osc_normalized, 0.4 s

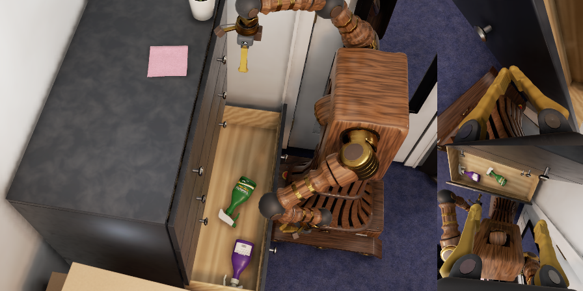R 432 8 845, 0 0 -100, 0 -100 0, 100. L 211 287 134, 62 1 -79, 75 -29 59, 0. Camera 327 1025 2047, 10 -49 -87, -99 -17 -1

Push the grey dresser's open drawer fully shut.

[0.000, 0.000, 0.000, 0.000, 0.000, 0.000, -1.00, 0.036, -0.002, -0.005, 0.000, 0.000, 0.000, 0.99]
